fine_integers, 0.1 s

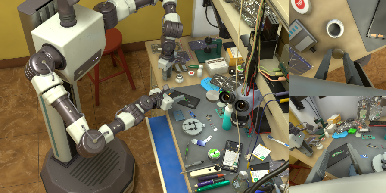R 452 230 95, 24 92 -33, 97 -25 0, 54. L 303 374 8, 0 0 -100, -1 -100 0, 32. Camera 1129 -978 1499, -41 57 -72, 82 57 -2
45188,22953,9518,-16625,-12865,-11851,5399,30286,37441,831,-31411,98,-9,3227

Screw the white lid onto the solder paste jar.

42878,26138,8349,-16700,-12817,-11898,5399,31109,37801,4485,-31414,-570,-3,2229
